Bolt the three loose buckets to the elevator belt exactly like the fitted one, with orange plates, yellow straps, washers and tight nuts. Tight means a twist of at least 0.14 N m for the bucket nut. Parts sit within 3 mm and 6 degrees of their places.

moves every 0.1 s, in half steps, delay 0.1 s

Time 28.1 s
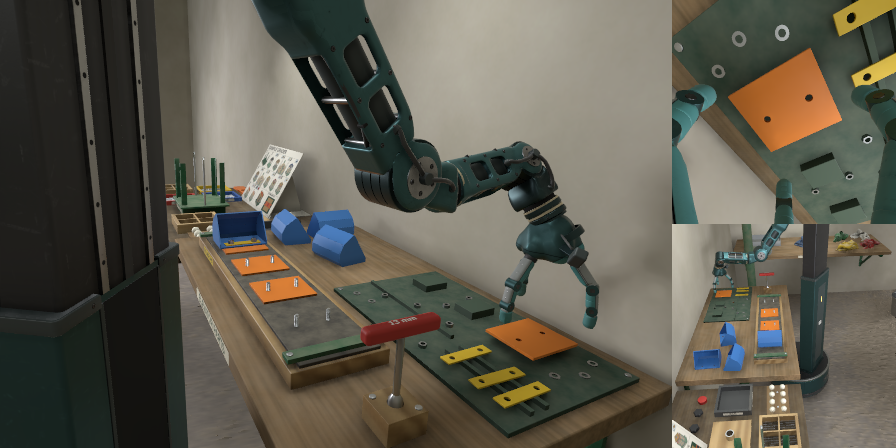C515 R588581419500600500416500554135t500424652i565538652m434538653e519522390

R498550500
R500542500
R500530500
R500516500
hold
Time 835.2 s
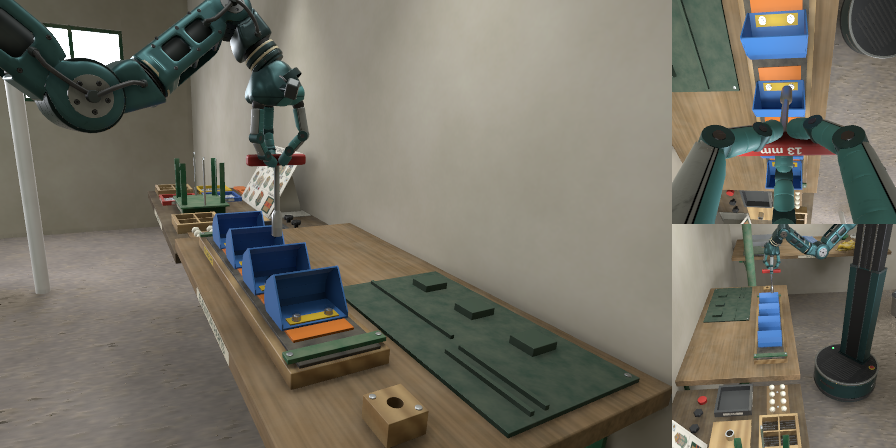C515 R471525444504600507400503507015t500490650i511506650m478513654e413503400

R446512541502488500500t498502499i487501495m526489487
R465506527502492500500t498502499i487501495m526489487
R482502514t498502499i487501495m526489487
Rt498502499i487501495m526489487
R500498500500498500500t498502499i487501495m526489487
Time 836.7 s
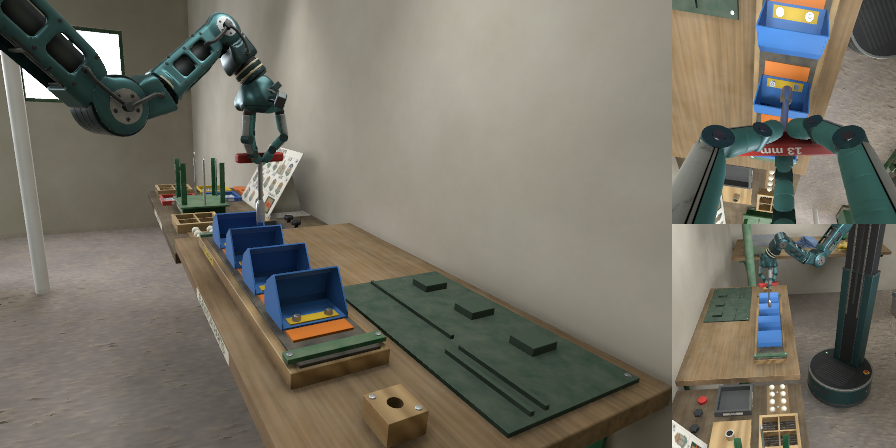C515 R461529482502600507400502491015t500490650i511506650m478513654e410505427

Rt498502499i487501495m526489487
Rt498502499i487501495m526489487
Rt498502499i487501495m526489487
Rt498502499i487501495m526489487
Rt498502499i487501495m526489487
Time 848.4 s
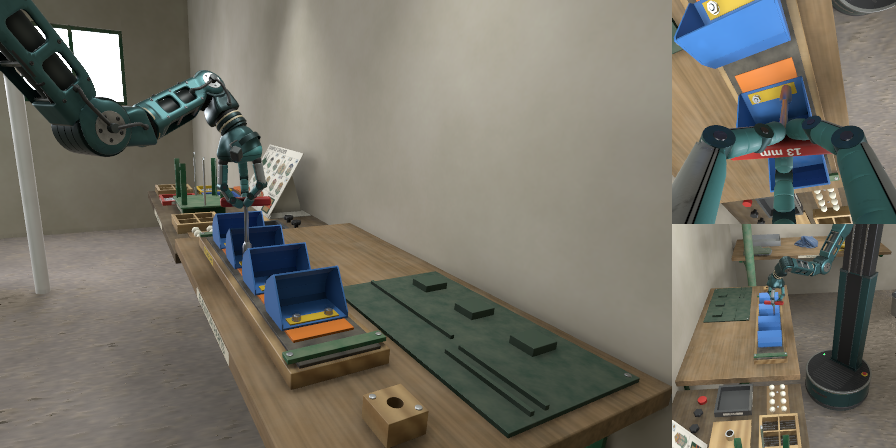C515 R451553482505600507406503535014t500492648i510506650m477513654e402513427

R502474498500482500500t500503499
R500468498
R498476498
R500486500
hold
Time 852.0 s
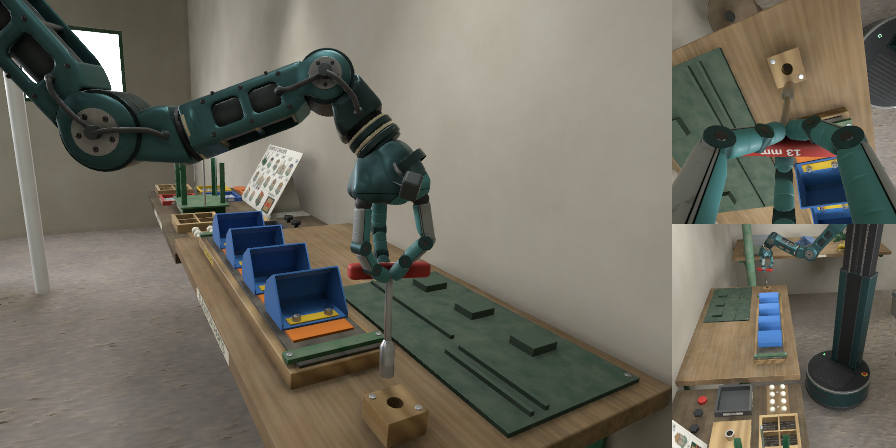C515 R517551379510600497408510537013t500492649i509505650m477513654e432512384

Rt500501499i489496494m526488487
R500498502i489496494m526488487
Ri489497494m526488487
Ri489497494m526488487
Ri489497494m526488487
Ri489497494m526488487
Ri489497494m526488487
R501500496i489497494m526488487
R503504486i489497494m526488486
R508510475t500501500i489497494m527488486
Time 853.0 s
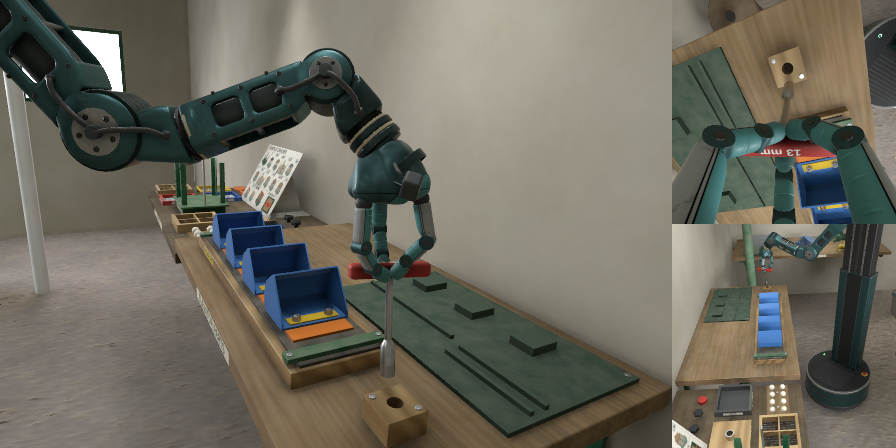C515 R518551378510599497408510537013t500492648i509505650m477513654e432512383

R511516468i489497494m527488486
R511516472i489497495m527489487
R506514483i489497494m527489486
R501512496i489497494m527489486
R498510502i489497494m527489486
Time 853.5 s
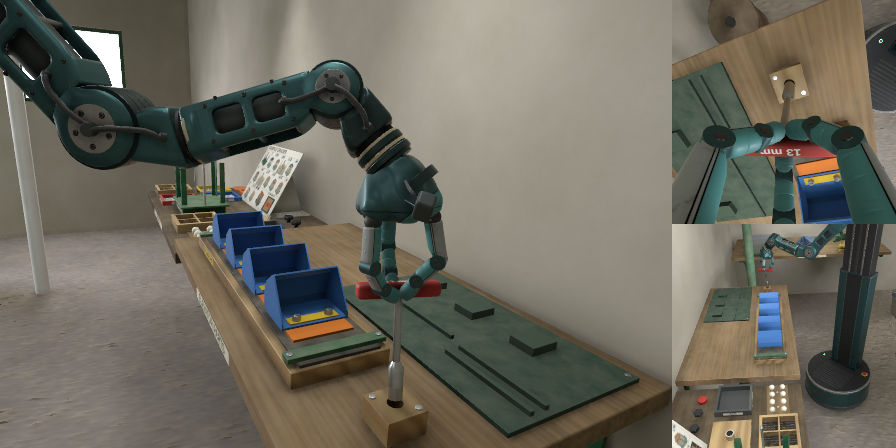C515 R520555372509600497408510537013t500492649i509505650m477513654e433511381

R498506502i489497494m527489486
R500504502i489497494m527489486
R500502502i489497494m527489486
R499502504i489497494m527489486
R499502504i489497494m527489486
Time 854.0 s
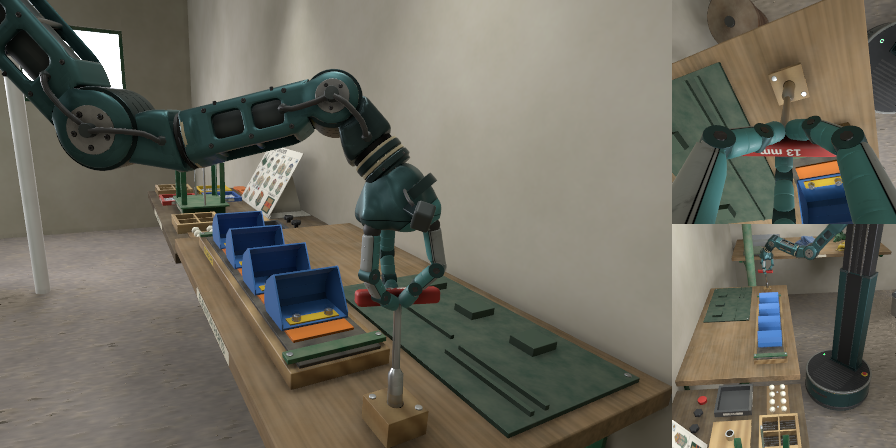C515 R520557372510600497408510537013t500492649i509505650m477513654e433511381

R498504502i489497494m527489486
R498504500i489497494m527489486
Ri489497494m527489486
Ri489497494m527489486
Ri489497494m527489486
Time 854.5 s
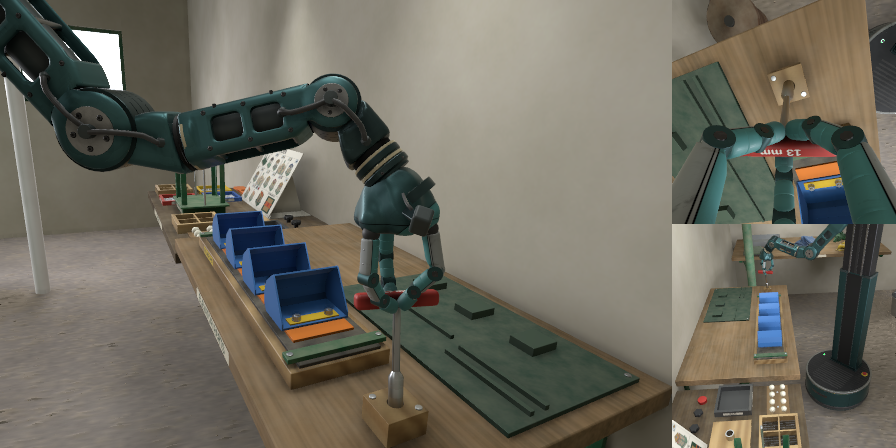C515 R520559373510599497408510537013t500492649i509505650m477513654e432511381

Ri489497494m527489486
R501500496504500501500t500508496i481493488m535484478
R501502488510500502500t500515491i473488480m543479469
R502504482514498501500i472488479m543479468
R503506478516498502500i474488479m544479467
R503510476516500504500i475489480m543479468
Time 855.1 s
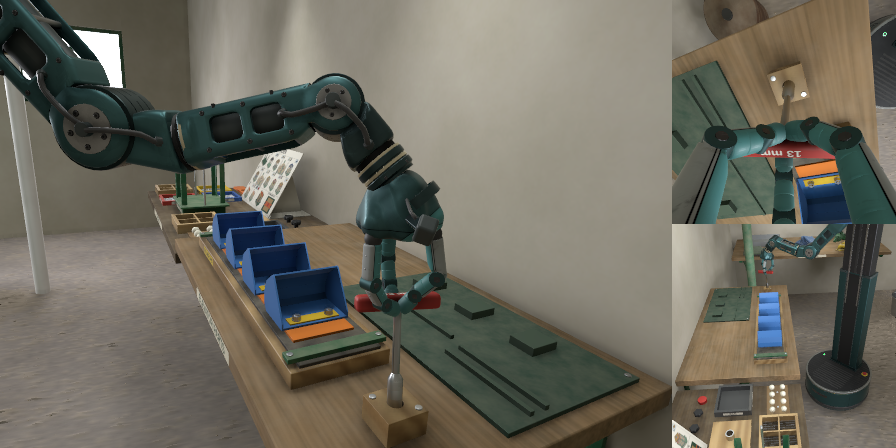C515 R520559371509600503407507537010t500494648i507504649m477513654e433511379

R503516480514500503500i475489481m543479468
R501520488510500502500i475489480m543479467
R499524494t500513492i474489480m543479467
R500520498502500500500t500507496i486494491m525488487
Rt500501500i499500500m500500501
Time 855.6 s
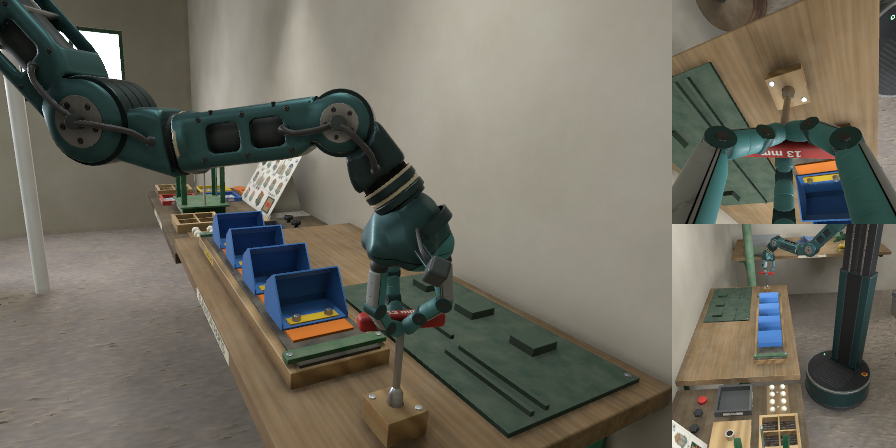C515 R521564367507599514407501537010t500494648i507504649m477513654e435509374

Rt500499500i501500500m499500500
Rt500498500i501501500
R498500500t500498500i502501500m500500499
Rt500497500i502501500m499500499
Rt500485502i512507501m496503498
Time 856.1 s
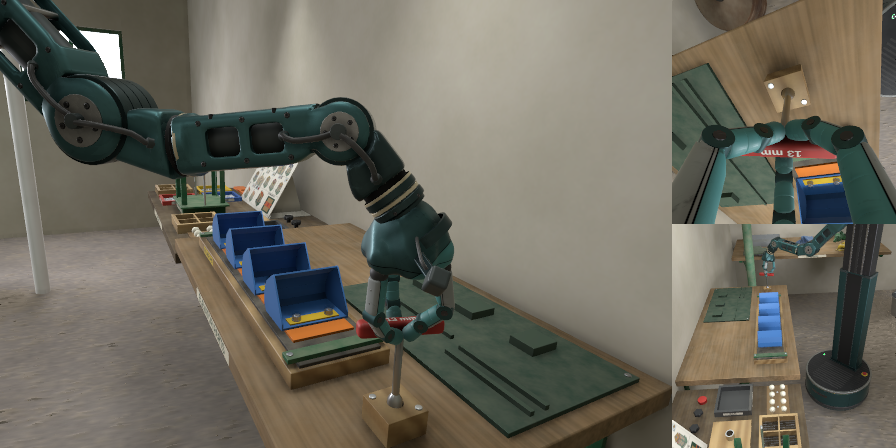C515 R521565367507599514407501537016t500492648i509505650m474515655e435509374

Rt500478503i518510502m491505498
Rt500480503i517510502
Rt500488502i511506502m497502500
Rm502499500
Rm504498500
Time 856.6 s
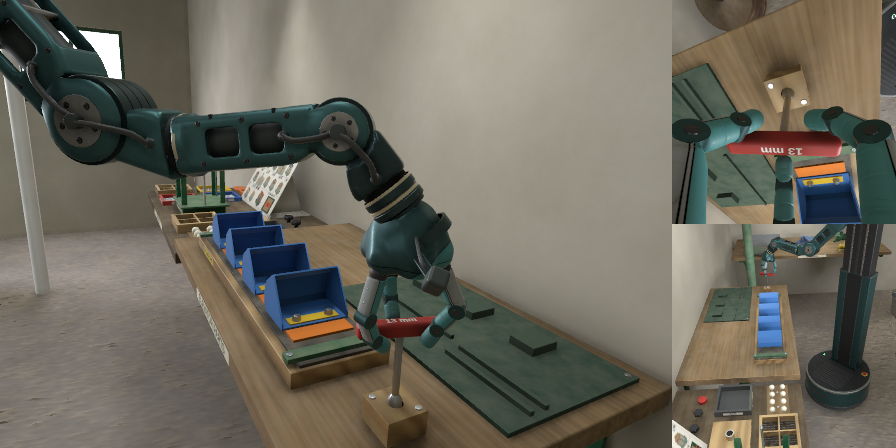C515 R521565367506599514407501537052t500467652i528516652m467519653e435509374

R500500500
Rt500499500
hold
hold
hold
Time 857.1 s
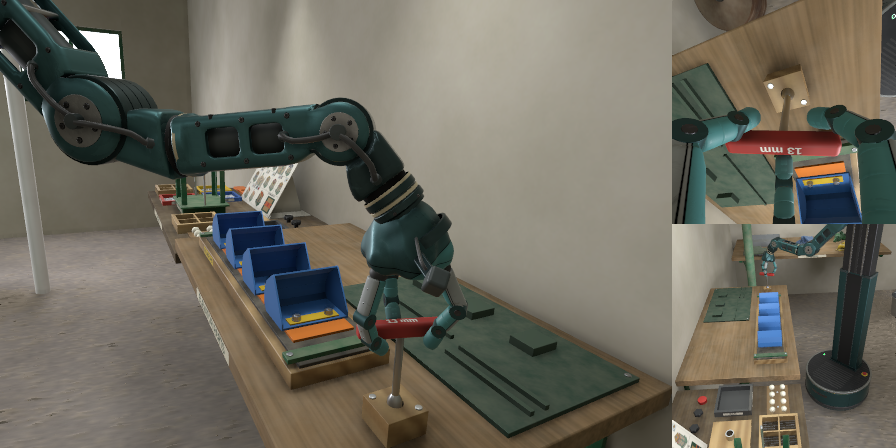C515 R521565367506599514407501537051t500466652i529517652m470517653e435509374

R500488500t500494500i506503500m495503500
R500474500t500489500i511506500m491505500
R500454500t500487500i512507500m489506500
R500438500
R500426500
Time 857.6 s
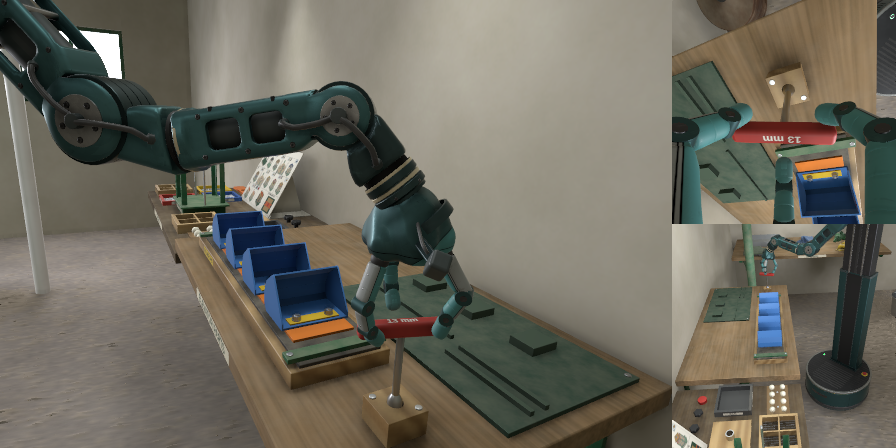C515 R521560367507599514407501537071t500456652i538522653m463522653e435508374

R500424500
R500440500
R500464500
R500484500
hold
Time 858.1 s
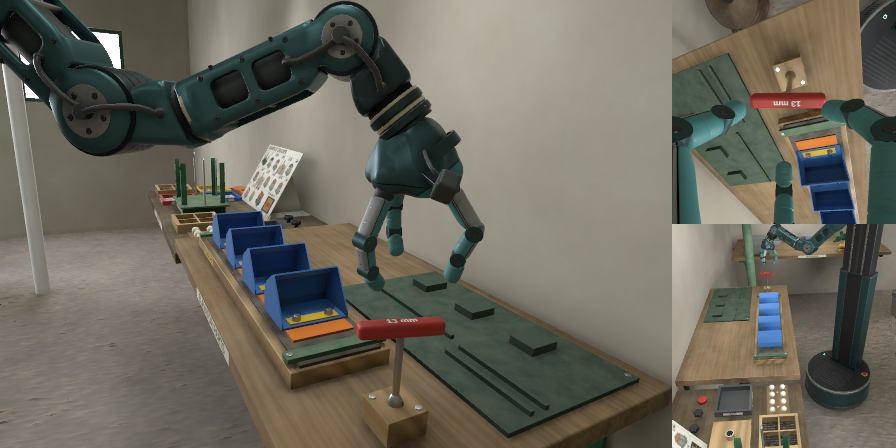C515 R521544367507599514407501537079t500452652i542524652m459524653e438506373

hold
hold
hold
hold
hold
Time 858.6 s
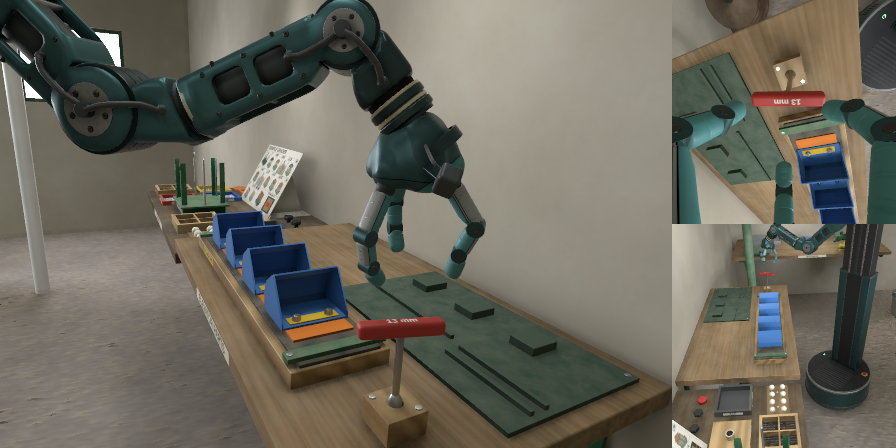C515 R521543367506599514407501537079t500452652i542524652m459524653e438506373

hold
hold
hold
hold
hold
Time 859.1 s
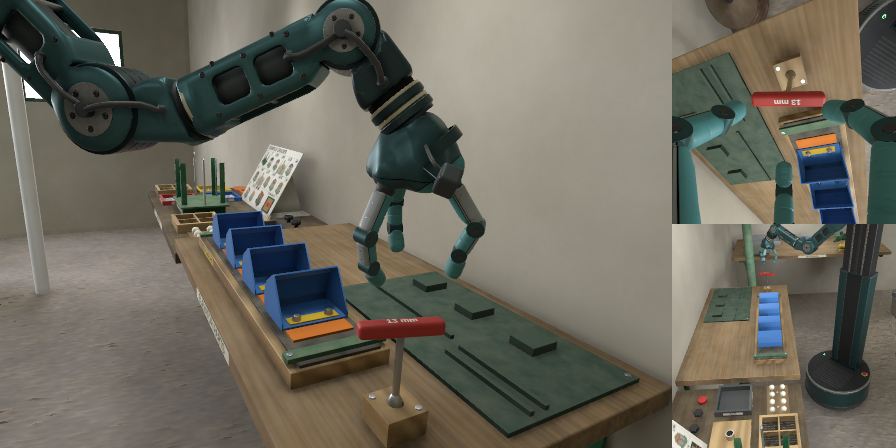C515 R521543367506599514407501537079t500452652i542524652m459524653e438506373

done
